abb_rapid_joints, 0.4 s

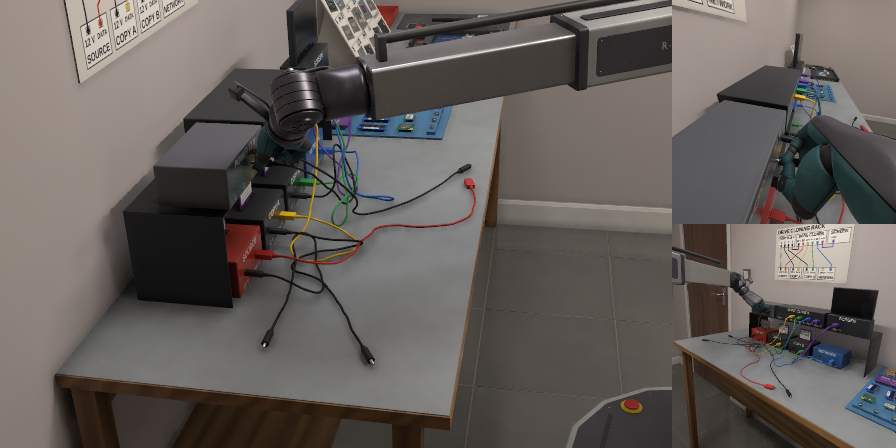R joints -38 87 292 -47 -85 138, 788 379 190, 54 6 -84, 9 -100 -1, 0, tips 13 44 100, 21 49 100, 7 32 70, -8 29 63, -17 31 56. Torso joints 697. Base. Camera 95 1558 777, 38 -80 -46, -91 -41 -4
MoveAbsJ [-37.9,86.7,292.4,-47.3,-84.9,137.8], vmax, fine, tool0;
g_MoveTo 0.0;
Set_thumb [13.0,43.7,100.4];
Set_index [20.7,48.5,99.7];
Set_middle [6.8,32.2,69.9];
Set_ring [-7.7,28.5,63.3];
Set_little [-17.1,30.9,56.0];
Set_torso [696.6];
Set_base [0.0,0.0,0.0];

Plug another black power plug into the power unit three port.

MoveAbsJ [-37.5,86.7,295.1,-47.2,-84.6,137.5], vmax, fine, tool0;
Set_thumb [17.8,47.5,100.9];
Set_index [20.6,48.1,99.5];
Set_middle [6.8,33.2,76.3];
Set_ring [-8.1,29.1,68.0];
Set_little [-16.1,30.8,62.5];
Set_base [-0.2,-0.1,0.0];
